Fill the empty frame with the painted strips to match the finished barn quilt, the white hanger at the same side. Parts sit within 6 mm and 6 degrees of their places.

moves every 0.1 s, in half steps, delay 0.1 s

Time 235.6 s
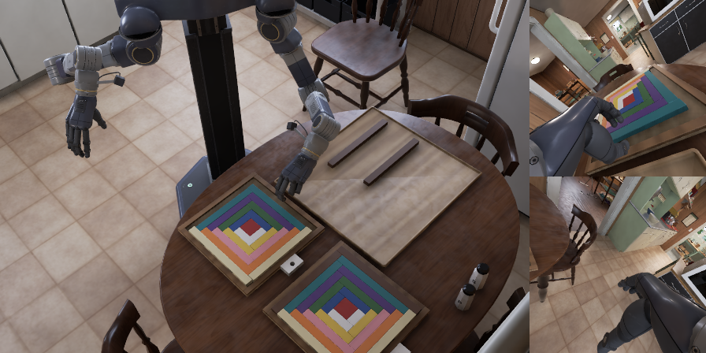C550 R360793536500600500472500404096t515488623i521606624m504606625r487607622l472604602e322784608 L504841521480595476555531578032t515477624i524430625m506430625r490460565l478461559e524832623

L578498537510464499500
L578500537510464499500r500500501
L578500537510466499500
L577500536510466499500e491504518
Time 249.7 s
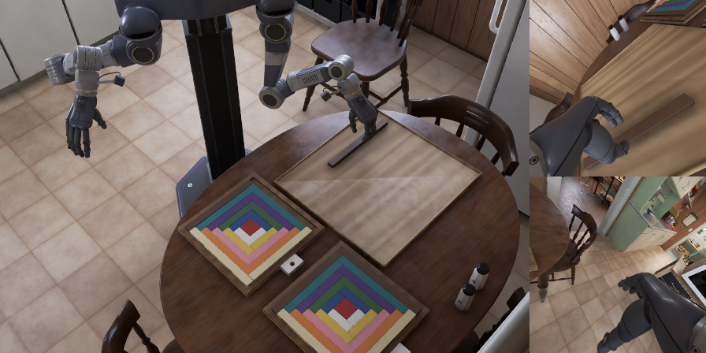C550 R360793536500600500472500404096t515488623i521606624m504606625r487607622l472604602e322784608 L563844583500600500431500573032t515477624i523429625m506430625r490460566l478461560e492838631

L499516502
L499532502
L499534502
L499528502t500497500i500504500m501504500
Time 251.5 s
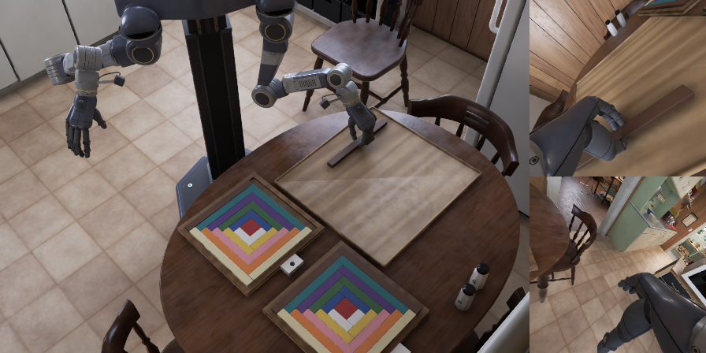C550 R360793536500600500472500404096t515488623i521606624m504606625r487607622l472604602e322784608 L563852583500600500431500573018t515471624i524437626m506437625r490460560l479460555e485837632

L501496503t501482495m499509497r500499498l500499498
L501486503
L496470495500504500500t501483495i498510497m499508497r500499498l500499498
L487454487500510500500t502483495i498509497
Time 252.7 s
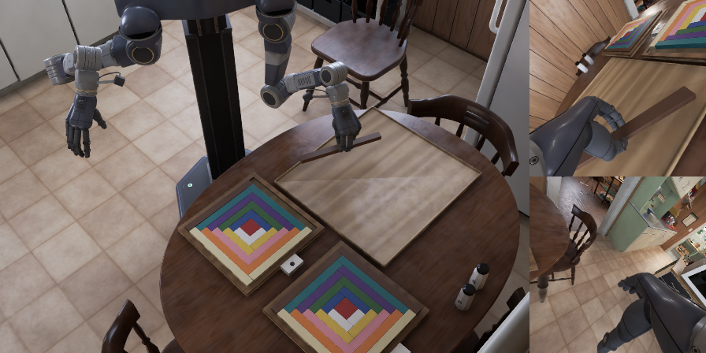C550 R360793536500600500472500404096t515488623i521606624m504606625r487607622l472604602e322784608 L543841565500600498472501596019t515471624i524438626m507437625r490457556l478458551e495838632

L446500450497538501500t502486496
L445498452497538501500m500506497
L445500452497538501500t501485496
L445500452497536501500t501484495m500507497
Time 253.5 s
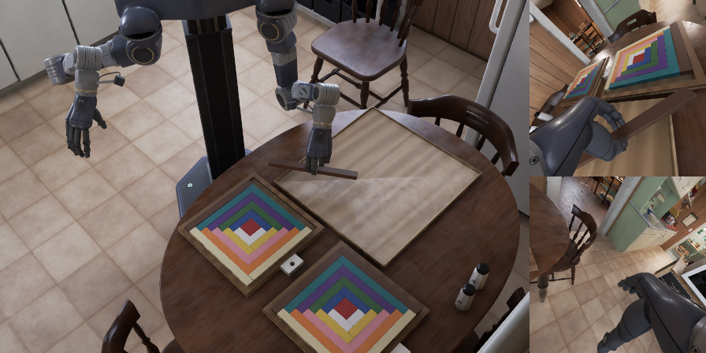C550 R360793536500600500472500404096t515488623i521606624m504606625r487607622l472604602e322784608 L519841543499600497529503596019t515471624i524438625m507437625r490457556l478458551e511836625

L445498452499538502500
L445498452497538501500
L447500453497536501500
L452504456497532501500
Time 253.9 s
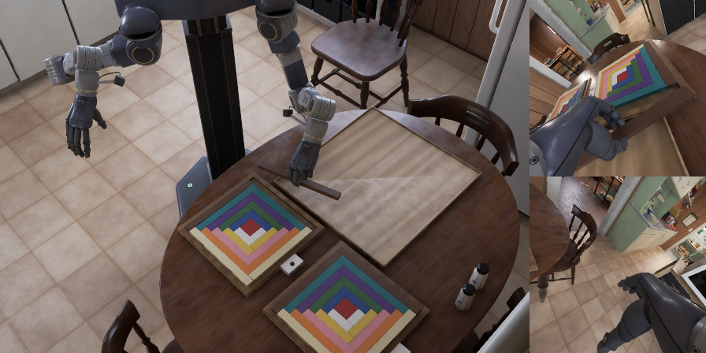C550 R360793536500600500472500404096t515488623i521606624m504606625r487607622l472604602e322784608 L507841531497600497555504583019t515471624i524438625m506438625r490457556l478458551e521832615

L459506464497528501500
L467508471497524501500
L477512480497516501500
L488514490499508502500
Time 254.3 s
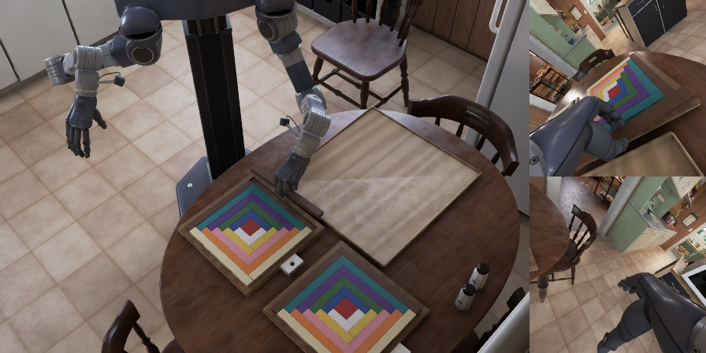C550 R360793536500600500472500404096t515488623i521606624m504606625r487607622l472604602e322784608 L498843523497600497571504570019t515471624i524438625m506438625r490457556l478458551e524829608

L495510497499504502500
hold
hold
hold
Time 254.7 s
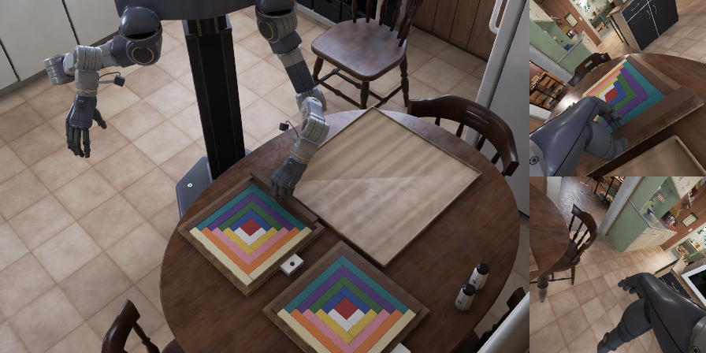C550 R360793536500600500472500404096t515488623i521606624m504606625r487607622l472604602e322784608 L497845522496600496573505568019t515471624i524438625m506438625r490457556l478458551e524829608

hold
hold
L502498501
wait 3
L497506501502498494500
L494514498505496489500
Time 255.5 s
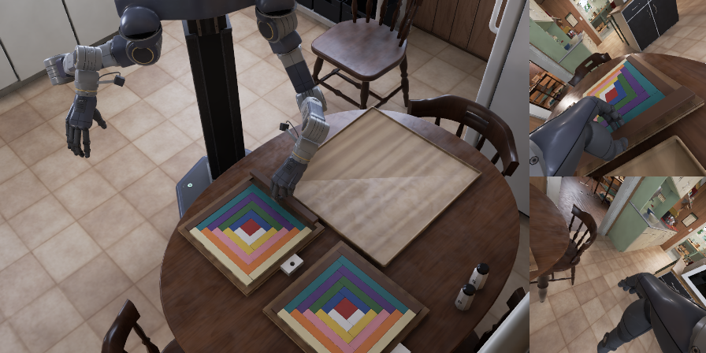C550 R360793536500600500472500404096t515488623i521606624m504606625r487607622l472604602e322784608 L497846522498600497572504569019t515471624i524438625m506438625r490457556l478458551e524829608

L494514498505498492500
L496510499503500495500
L494506498
L493502496t502482494
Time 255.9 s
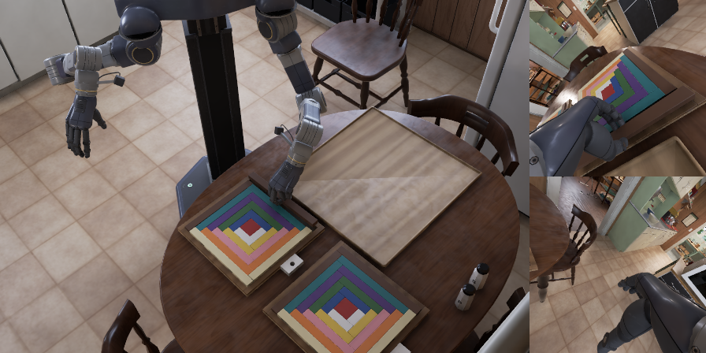C550 R360793536500600500472500404096t515488623i521606624m504606625r487607622l472604602e322784608 L495848521502600500572498570019t515471624i524438625m506438625r490457556l478458551e523829606

L493500496
L493498496499500502500
L500500500491500513500
L509502504485500523500t502481494
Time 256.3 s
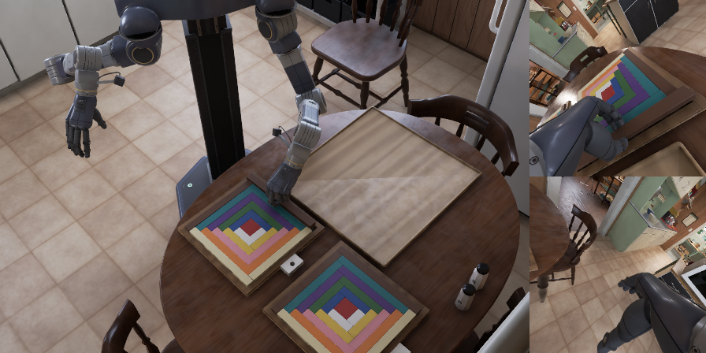C550 R360793536500600500472500404096t515488623i521606624m504606625r487607622l472604602e322784608 L494849520499600497572503570019t515471624i524438625m506438625r490457556l478458551e523829607

L514502497488498518500
L514500493
L511500495495500504500
L506502502489500505500t502485496i499507498m500506497
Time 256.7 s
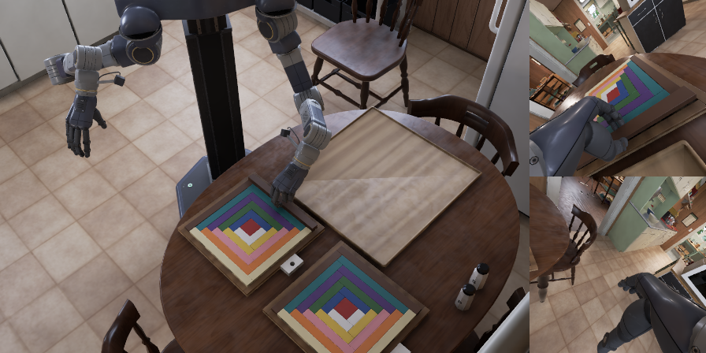C550 R360793536500600500472500404096t515488623i521606624m504606625r487607622l472604602e322784608 L496849519490599491571514569019t515471624i524438625m506438625r490457556l478458551e521831610

L505502503488500507500t500495499i500502499m500502499
L504502505491500506500t499501500i500499500m500499500
Lt499502500i500498500m500498500
Lt500503500i500497500m500497500
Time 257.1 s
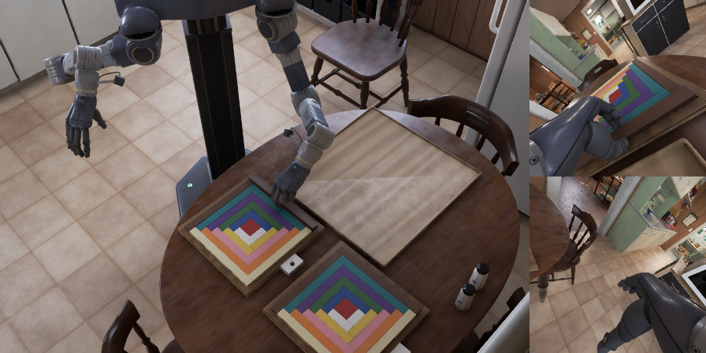C550 R360793536500600500472500404096t515488623i521606624m504606625r487607622l472604602e322784608 L497850519486598485570521568022t515473624i524436625m506436625r490457556l478458551e519833614

Lt500503500i500497500m500497500
Lt500501500i500496500m500496500r500502504l501502502
Lr500501503l500501503
Lr500502507l501502506
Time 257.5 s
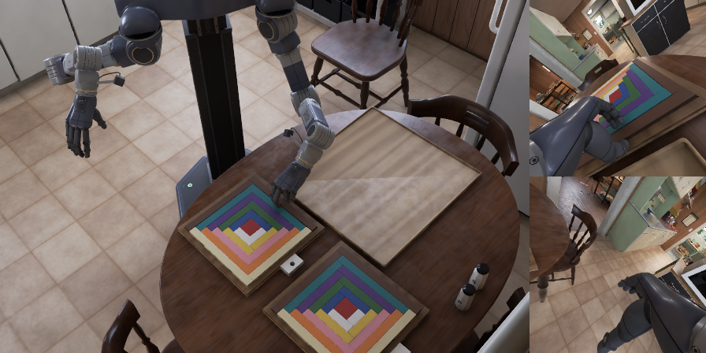C550 R360793536500600500472500404096t515488623i521606624m504606625r487607622l472604602e322784608 L497850519486598485570521568028t515475624i524432625m506432625r490458558l478460553e519833614

Lr500500504
L499500502r500500502l500500503
Lr500500502l500500502
hold
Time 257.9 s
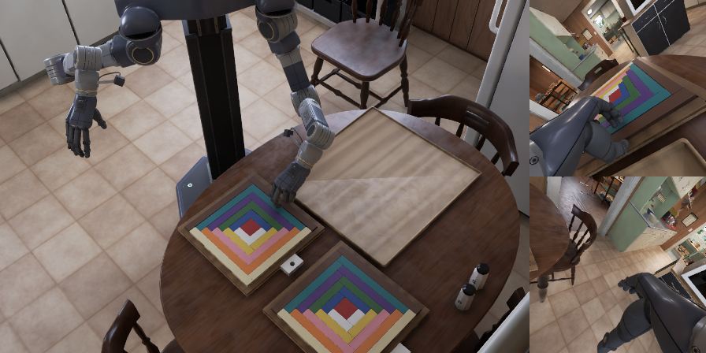C550 R360793536500600500472500404096t515488623i521606624m504606625r487607622l472604602e322784608 L496850519486598485570521568029t515475624i524432625m506431625r490459563l478461558e519833614

L501500503r500500502
Lr500500502l501500501
L501494503
L501488503r500501501
L502478501t500509500i500491500m500492500r500501501
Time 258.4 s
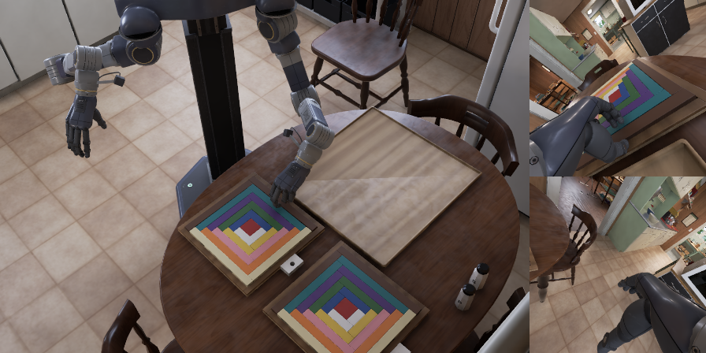C550 R360793536500600500472500404096t515488623i521606624m504606625r487607622l472604602e322784608 L496849519486598485570521568029t515475624i524432625m506431625r490459566l479461559e519833613

L502466501t500516500i500484500m500484500
L503450502
L507432504500498500500
L521420509500494500500m500498500e534480477
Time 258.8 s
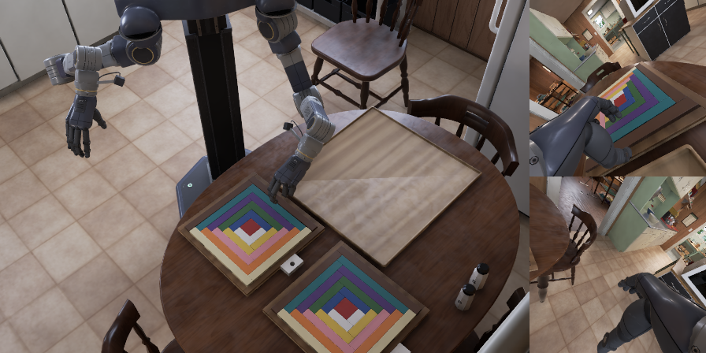C550 R360793536500600500472500404096t515488623i521606624m504606625r487607622l472604602e322784608 L497838520486598485570520569059t515490624i524416625m506416625r490460566l479461559e522830610

L539416516503488499500
L564430523506482499500
L582456528506476499500
L593478533507474497500
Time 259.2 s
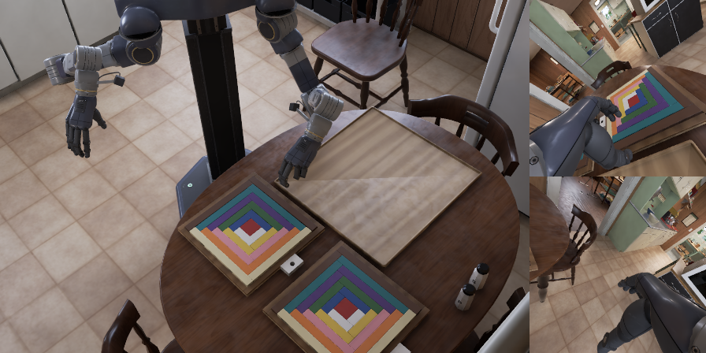C550 R360793536500600500472500404096t515488623i521606624m504606625r487607622l472604602e322784608 L510824524489598486560518578060t515491624i524416625m506415625r490460566l479461559e529827608

L598492536508472496500
L600498534509472497500
L598500533508472498500
L600500534507472497500
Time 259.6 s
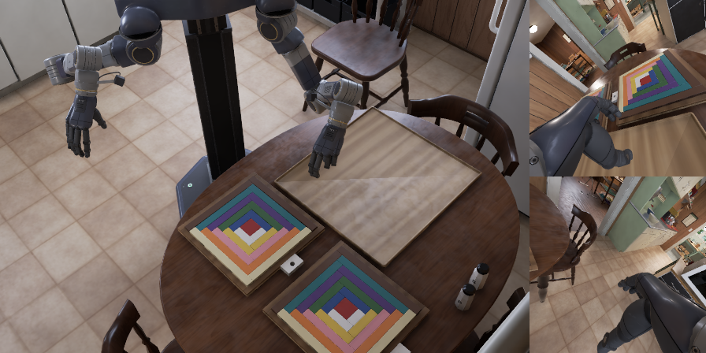C550 R360793536500600500472500404096t515488623i521606624m504606625r487607622l472604602e322784608 L531823531493599490543512590060t515491624i524416625m506416625r490460566l479461559e532827612

L600500534508472496500e523492520
L600498534508472496500e527488518
L598498533508472496500e524488514
L592498532507472497500e522488510
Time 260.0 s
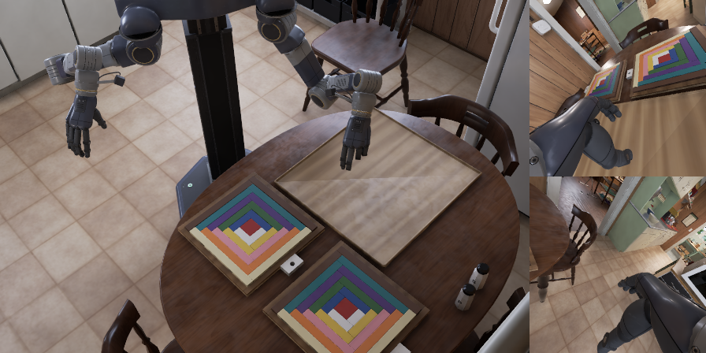C550 R361793536500600500472500404096t515488623i521606624m504606625r487607622l472604602e322784608 L553823539498600495523506597060t515491624i524416625m506416625r490460566l479461559e537824616

L586498530507474497500e522488510
L572500526507480497500
L558500521504484498500
L542498516504488498500
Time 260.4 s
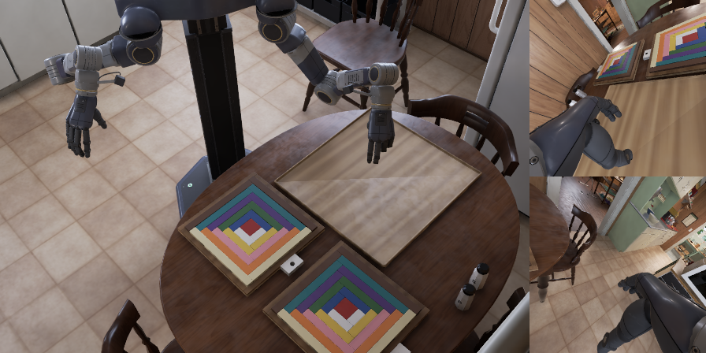C550 R361793536500600500472500404096t515488623i521606624m504606625r487607622l472604602e322784608 L570823544499600499506501600060t515491624i524416625m506416625r490460566l479461559e541822618

L527498510501492498500
L513500506501496498500
hold
L499498502500500500500
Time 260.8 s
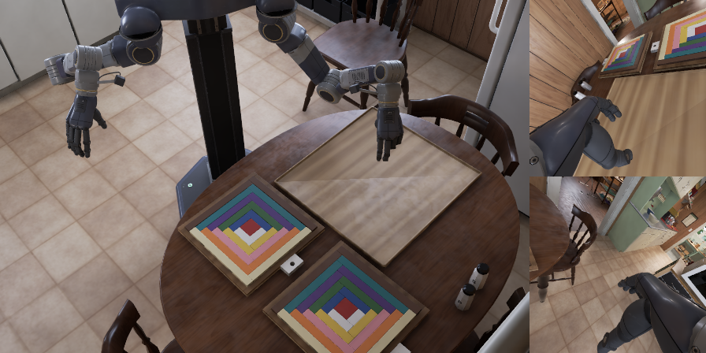C550 R361793536500600500472500404096t515488623i521606624m504606625r487607622l472604602e322784608 L574823546500600500502500600060t515491624i524416625m506416625r490460566l479461559e542821618

hold
hold
hold
hold
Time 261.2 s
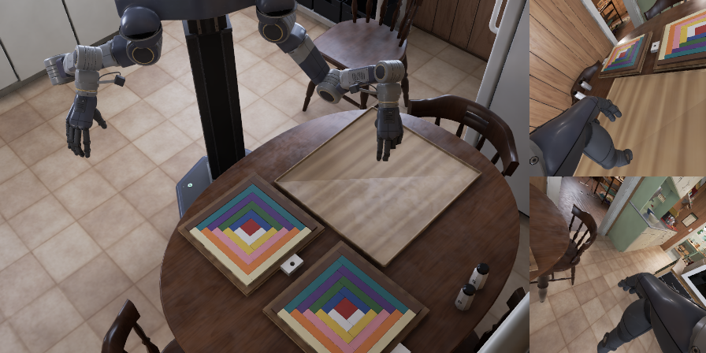C550 R361793536500600500472500404096t515488623i521606624m504606625r487607622l472604602e322784608 L573823546500600500503500600060t515491624i524416625m506416625r490460566l479461559e542821618

hold
hold
hold
hold
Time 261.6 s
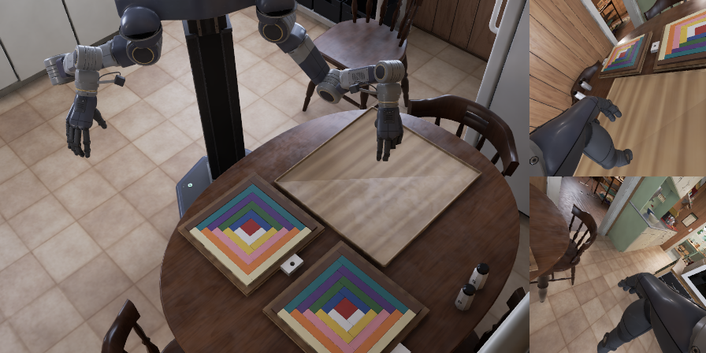C550 R361793536500600500472500404096t515488623i521606624m504606625r487607622l472604602e322784608 L573823546500600500503500600060t515491624i524416625m506416625r490460566l479461559e542821618

done
